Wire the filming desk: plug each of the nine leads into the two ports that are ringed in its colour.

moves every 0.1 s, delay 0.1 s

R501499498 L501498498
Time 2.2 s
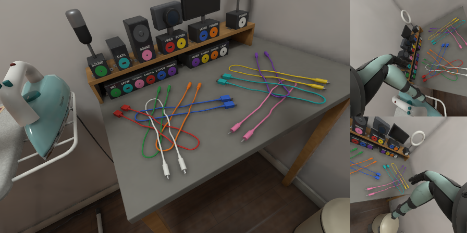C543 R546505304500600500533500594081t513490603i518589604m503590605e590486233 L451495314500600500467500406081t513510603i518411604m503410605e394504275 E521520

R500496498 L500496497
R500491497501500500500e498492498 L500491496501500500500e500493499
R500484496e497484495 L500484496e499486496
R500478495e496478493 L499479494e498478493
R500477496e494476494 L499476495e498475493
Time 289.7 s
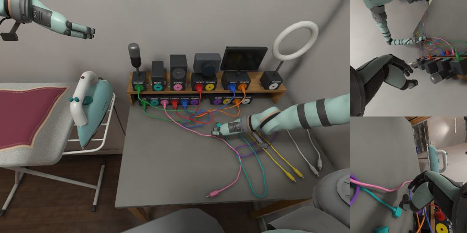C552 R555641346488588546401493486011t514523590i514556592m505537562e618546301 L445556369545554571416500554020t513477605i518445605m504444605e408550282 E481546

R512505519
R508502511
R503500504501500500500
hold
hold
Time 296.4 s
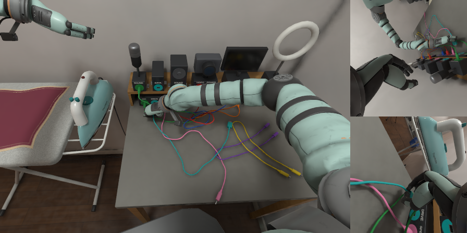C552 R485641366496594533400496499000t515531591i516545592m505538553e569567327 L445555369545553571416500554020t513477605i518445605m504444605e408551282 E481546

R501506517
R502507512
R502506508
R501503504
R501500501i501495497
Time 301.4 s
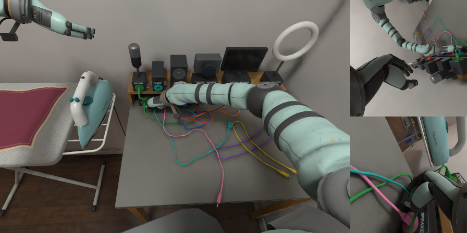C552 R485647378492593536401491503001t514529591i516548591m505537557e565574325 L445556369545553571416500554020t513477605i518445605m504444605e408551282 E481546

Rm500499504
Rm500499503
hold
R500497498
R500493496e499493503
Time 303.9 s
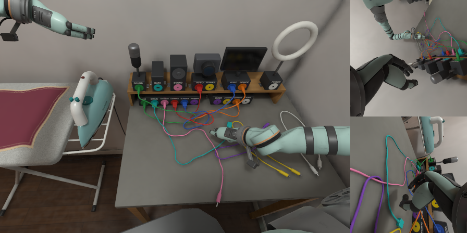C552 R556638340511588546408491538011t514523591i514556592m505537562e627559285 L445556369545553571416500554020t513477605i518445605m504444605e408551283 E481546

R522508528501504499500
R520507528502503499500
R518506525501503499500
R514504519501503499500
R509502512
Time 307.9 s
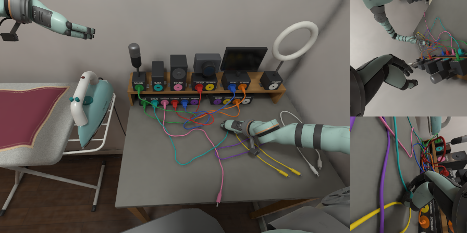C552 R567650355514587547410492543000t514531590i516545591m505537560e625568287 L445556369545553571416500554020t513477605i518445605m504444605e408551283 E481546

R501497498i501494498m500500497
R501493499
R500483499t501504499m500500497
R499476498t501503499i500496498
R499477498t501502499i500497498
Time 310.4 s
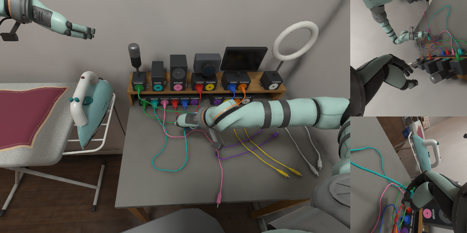C552 R508623343497592539401492512000t514530591i516544592m506537555e605567311 L445556369545554571416500554020t513477605i518445605m504444605e408551282 E481546

R454495521499493501500i501494497
R462494525499495501500t501506497
R473494529499497501500m500501499
R483494533500498501500i501494496
R491494535500499501500
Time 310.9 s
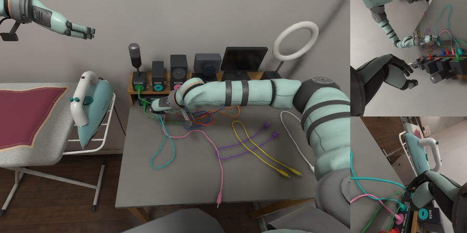C552 R492621357493593537400491504000t514530590i516544592m506538553e587565322 L445556369545553571416500554020t513477605i518445605m504444605e408551282 E481546

R494495533e482487510
R496496531500499500500e482489509
R497499525e485496506
R499502518e488501503
R500502512
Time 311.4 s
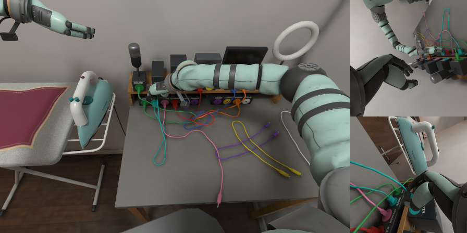C552 R490622373493593536400491503000t514530590i516544592m506538553e579561326 L445556369545553571416500554020t513477605i518445605m504444605e408551282 E481546

R501501506t501505498i501495497m500500499
R501500501500499500500t501503499i501496498m500499500
Ri501497498m500499502
hold
Ri500497498m500500503
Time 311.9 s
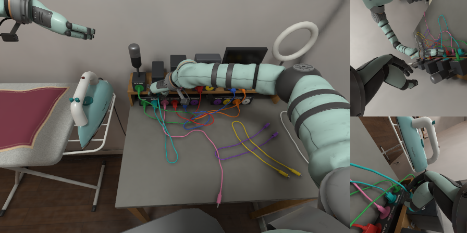C552 R490622374492593536400491502000t514530591i516544592m506537555e578562326 L445556369545553571416500554020t513477605i518445605m504444605e408551282 E481546

hold
R500499499501501501500
R500499501502502502500
R500499502502503502500
R500499504
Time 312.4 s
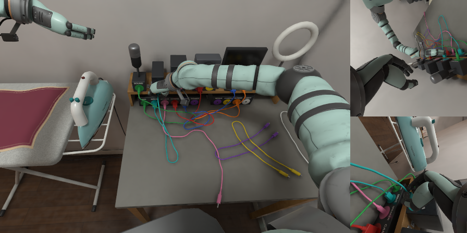C552 R490622375491592538401489505000t514530591i516544592m506537556e579563326 L445556369545553571416500554020t513477605i518445605m504444605e408551282 E481546

R500500504501501501500
R500500503
R500500503
Rt500504498i501496498
R501499502i501495497m500500499
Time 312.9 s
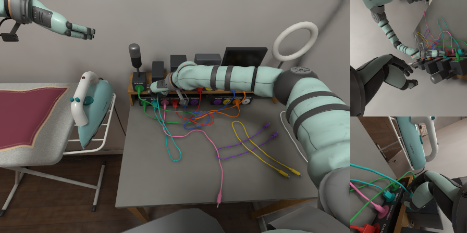C552 R490623378491592539401488505000t516530590i516544592m506537556e578564327 L445556369545553571416500554020t513477605i518445605m504444605e408551283 E481546

Rt499505498
Rt499506498i501494497m500500498
Rm500500498
R502498500
R502498499m500501498
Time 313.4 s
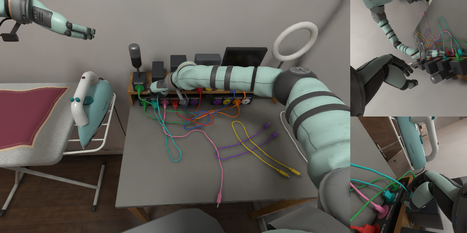C552 R490623377491592539401488505000t516531590i516544592m506537554e578564326 L445556369545553571416500554020t513477605i518445605m504444605e409551283 E481546

R502499496
R501499494
R501498494t500505498
R501498494t500503499i500496498m500499501
Rm500499502
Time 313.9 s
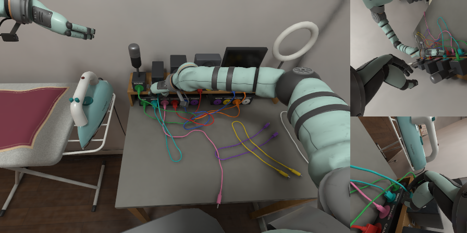C552 R490623375491592539401488505000t515530591i516544592m506538553e579564325 L445556369545553571416500554020t513477605i518445605m504444605e408551282 E481546

Rm500499503
hold
Rm500500502
hold
R499497498498499499500
R499497498496497498500
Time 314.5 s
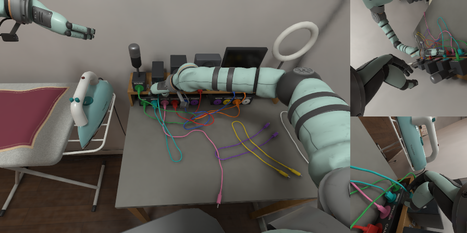C552 R490623375491592539401488505000t514530591i516544593m506537556e579563326 L445556369545553571416500554020t513477605i518445605m504444605e408551282 E481546

R499497499496496497500
R499496499496496498500e492495504
R500497499497498499500
R500497499
hold
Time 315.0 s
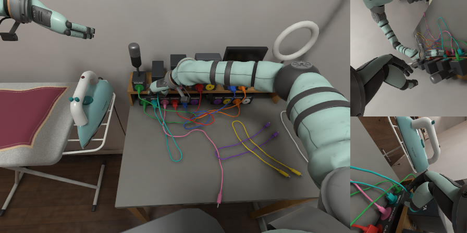C552 R490622375492594532400491500000t514530591i516544593m506537556e577560327 L445555368545554571416500554020t513477605i518445605m504444605e408550282 E481546

hold
hold
hold
R500499500
R501499502
R501499503
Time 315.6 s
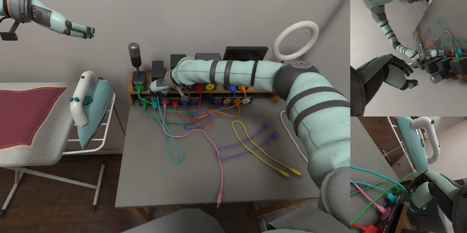C552 R490622375492594532400491501000t514530591i516544593m506537556e577561327 L445555368545553571416500554020t513477605i518445605m504444605e408551282 E481546

R500499504
R500499503
R500499503
Rt500504498
Ri501495497m500500499
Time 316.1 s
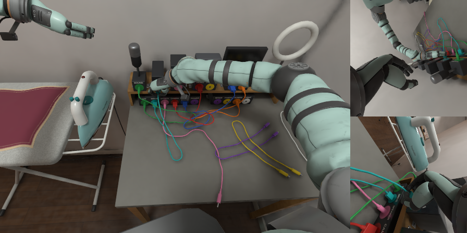C552 R490623377492594532400492501000t516530591i516544592m506537556e575562328 L445555369545553571416500554020t513477605i518445605m504444605e408551283 E481546

Rt499505498
Rt499506497i501494496m500500498
hold
R501497500m500501498
R501498499
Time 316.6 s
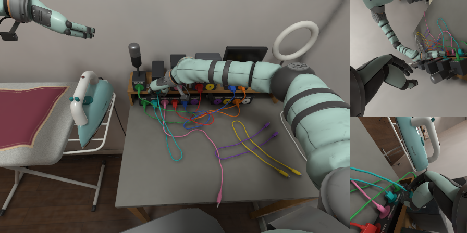C552 R490623377492594532400492501000t516531590i516544592m506538554e576562327 L445555369545553571416500554020t513477605i518445605m504444605e408550283 E481546

R501498496t500506497
R501498494
R500498494t500505498i501494497
R500498495t500503499i501496498
Rm500499502
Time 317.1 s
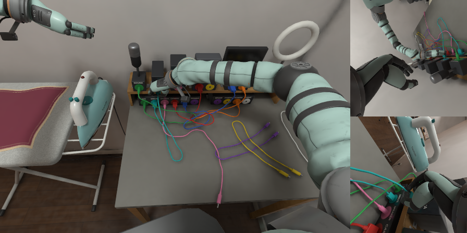C552 R490623375492594532400491501000t515531591i516544592m506538553e577561327 L445555368545554571416500554020t513477605i518445605m504444605e408550282 E481546

hold
Rm500499503
hold
hold
R500498498498501499500
R500497499495501498500
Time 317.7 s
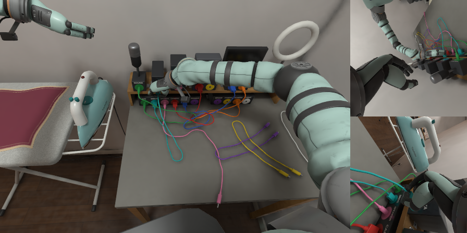C552 R490623375492595532400492501000t515530591i516544592m506537556e576561327 L445555368545553571416500554020t513477605i518445605m504444605e408551282 E481546

R500497499494502497500
R500497499494502497500
hold
R500498499499500500500
hold
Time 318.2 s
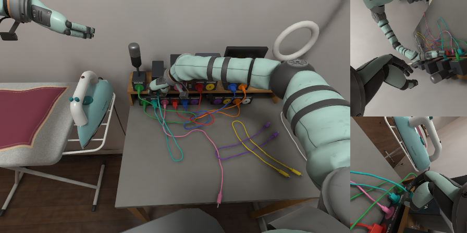C552 R490622375497597523400496504000t515530591i516544592m506537556e574560327 L445555368545553571416500554020t513477605i518445605m504444605e408551282 E481546

hold
R500497500
R499496502
R499497503
R500499503
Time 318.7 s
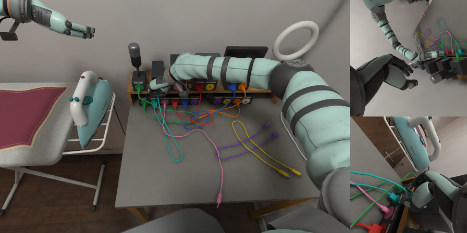C552 R490622376496597523400495504000t515530591i516544592m506537556e573560328 L445555368545553571416500554020t513477605i518445605m504444605e408551282 E481546

R500500503
R500499503
Rt500504498
Ri501495497m500500499
R501499501t500505498m500500498
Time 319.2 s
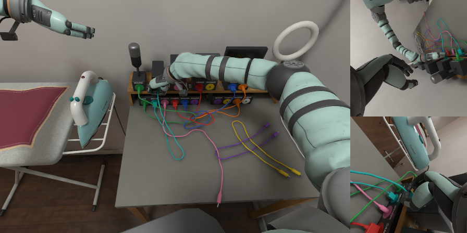C552 R490622378496597523400495504000t516530591i516544592m506537556e572561328 L445555369545553571416500554020t513477605i518445605m504444605e408551283 E481546

Rt500506497i501494496
Rm500501498
hold
R500498501m500501498
R500499503
R501499506
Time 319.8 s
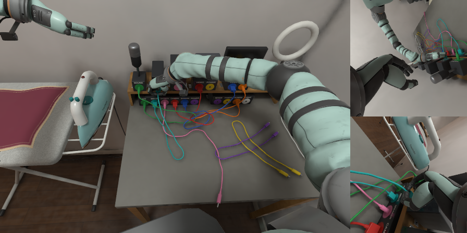C552 R490623378496597523400495504000t516531590i517544592m506538553e572561328 L445555369545553571416500554020t513477605i518445605m504444605e408551283 E481546

R501499507
R501499508
R502499508
R502500506
hold
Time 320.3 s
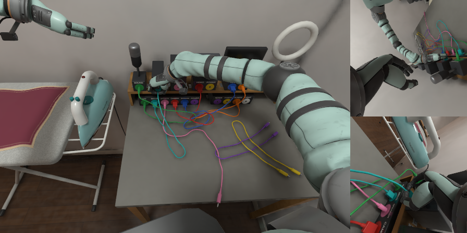C552 R490623380496597523400495503000t517530590i517544592m506538552e571562329 L445555369545553571416500554020t513477605i518445605m504444605e409550283 E481546

hold
hold
R501499502
R501499500
R501499497
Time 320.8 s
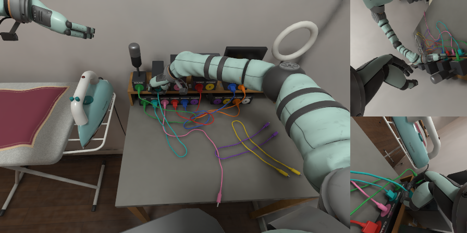C552 R490623380496597523400495504000t517530590i517544592m506538552e571562328 L445555369545553571416500554020t513477605i518445605m504444605e409550283 E481546

R501499496
R501499496
hold
Rt500504499i500495498
Rt500505498i500495497m500500501
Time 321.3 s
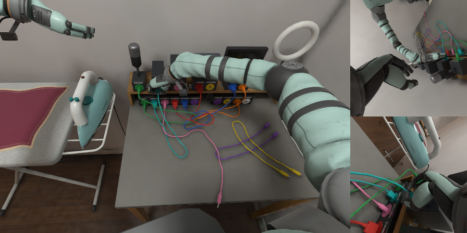C552 R490623378496597523400495504000t515531590i516545592m506538553e572562328 L445555368545553571416500554020t513477605i518445605m504444605e408551282 E481546

hold
Rt500502499i500498498m500499502
R500498498t500497500i499505499m500499506
Rt500493501i499510500m499500506
Rt500493501i499510500m500500504
R500498499t500495500m500500502
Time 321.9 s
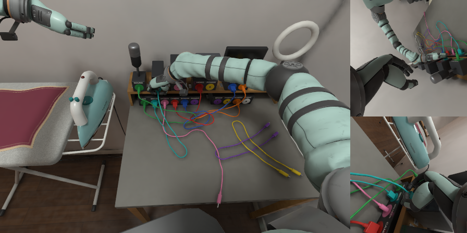C552 R490623378496597523400495504007t515525591i515553592m505537559e572561328 L445555368545553571416500554020t513477605i518445605m504444605e408551282 E481546

Rm500499503
hold
R500497498m500500502
R501494496
R502491493500498500500
R504489483501491500500i500499500
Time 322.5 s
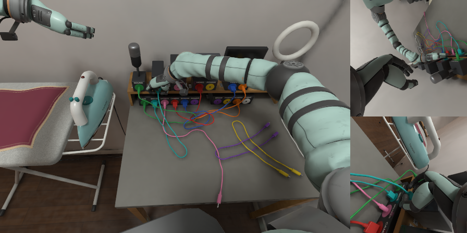C552 R491621377496597523400495503011t515523590i515556592m505537562e573560328 L445555368545553571416500554020t513477605i518445605m504444605e408551282 E481546

R508489472501485500500
R512493462502479501500e522500494
R516496455502474501500
R519497453502471501500
R522498455501471502500
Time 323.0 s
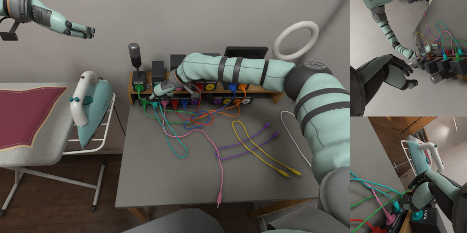C552 R496618360487596524405495468010t515523590i515555592m505537562e587561324 L445555368545553571416500554020t513477605i518445605m504444605e408551282 E481546

R526498459500471502500
R529499461500470502500
R529499462500470502500
R529498463500471502500
R530498463500471503500e515496491
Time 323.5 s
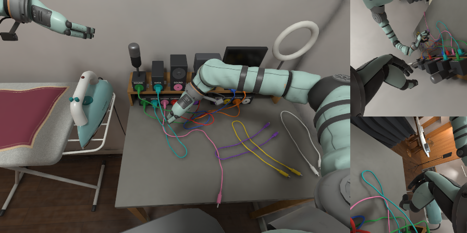C552 R510618338472595515436493423010t515523590i515555592m505537562e599563317 L445555369545553571416500554020t513477605i518445605m504444605e408551282 E481546

R530499463500470503500
R530499463500471502500
R530499462500471502500
R530499462500470502500
R529499463500470502500
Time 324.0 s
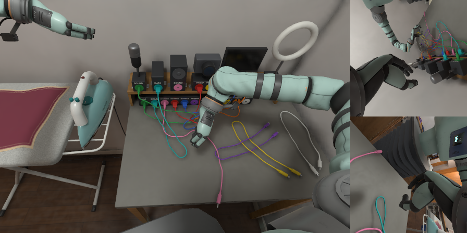C552 R526618318463593498485492401010t515523590i515555592m505537562e607560312 L445556369545553571416500554020t513477605i518445605m504444605e408551282 E481546

R529499463500471502500
R529499463500471502500
R528500464500471501500
R525503466499471501500
R519512473499471502500
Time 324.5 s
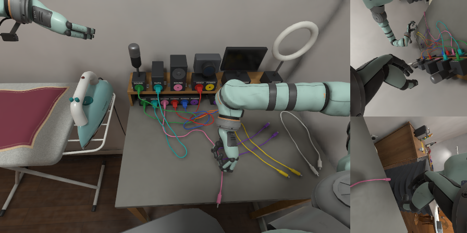C552 R543618297466591478543494410010t515523590i515555592m505537562e611558308 L445556369545553571416500554020t513477605i518445605m504444605e408551283 E481546

R512522479499470502500
R505530485498471501500
R501534490498472500500
R499535491499473501500
R499532492499475501500
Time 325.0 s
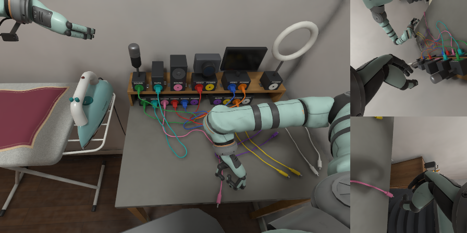C552 R547633289479590461581493442010t515523590i515555592m505537562e601572312 L445556369545554571416500554020t513477605i518445605m504444605e408551283 E481546

R500524493500481501500
R500515495500488500500
R500506497500494500500
hold
hold
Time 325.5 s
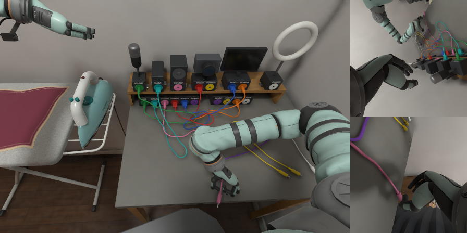C552 R547643287489589455593494465010t515523590i515555592m505537562e596579313 L445556369545553571416500554020t513477605i518445605m504444605e408551283 E481546

hold
hold
R500503499
R500508500
R500513500
R501515499
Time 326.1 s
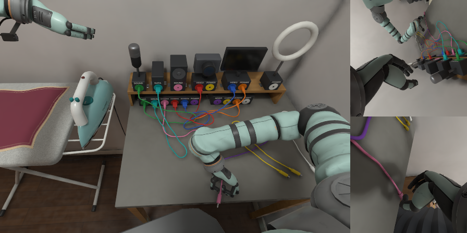C552 R547647287489589455593494464010t515523590i515555592m505537562e595581312 L445556369545553571416500554020t513477605i518445605m504444605e408551283 E481546

R501512499
R500507499
hold
R500501499
hold
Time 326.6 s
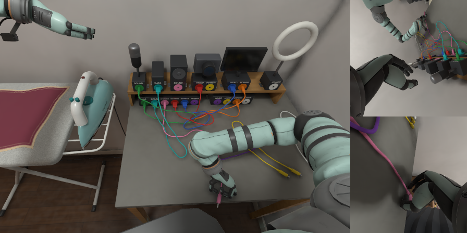C552 R547651287489589455593494464010t514524589i515555591m505537562e595584311 L445556369545553571416500554020t513477605i518445605m504444605e408551283 E481546

Rt501499502
Rt501501501i500497500
Rt501504501i501495500
hold
Ri501495500
Ri500496501
Rt501502501i500496501
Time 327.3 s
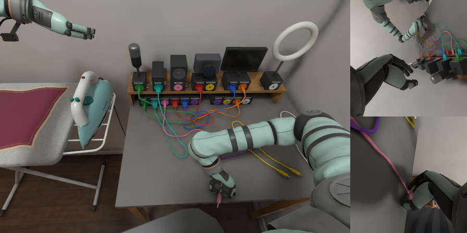C552 R547650287489589456593494464004t514527590i515550591m506537562e595584311 L445556369545553571416500554020t513477605i518445605m504444605e409551283 E481546

Ri500496501
Rt501503500i501495500
Rt501503500
Rt501504500i501495500
Rt501500500i500499500
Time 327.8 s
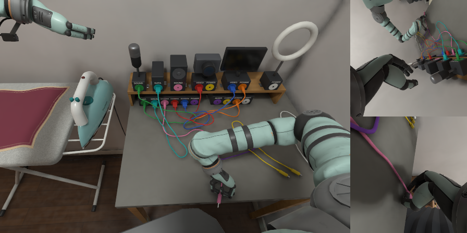C552 R547650287489589455593494464000t514530590i516546591m506537562e595584311 L445556369545553571416500554020t513477605i518445605m504444605e408551283 E481546

Rt501502499i500497499m500500499
Rt501505498i501495498m500500497
R500498499
R500493499m500500497
R500484499i500495498m500500497
